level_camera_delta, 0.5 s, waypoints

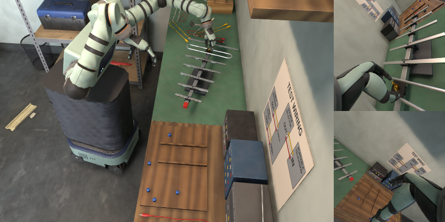R -97 681 843, 0 100 0, 95 0 -31, 81, tips 13 -10 103, 18 89 104, 3 90 105. L 242 1003 1354, 1 100 0, -53 0 85, 21, tips 12 -16 104, 13 -63 106, 6 -37 62. Base. Camera 1134, 0 76 65, 100 1 0

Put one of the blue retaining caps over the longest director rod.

R500500500500500500500t500500500i500500500 L460490480500468500495t500497500i501505499m500500500 B500500500
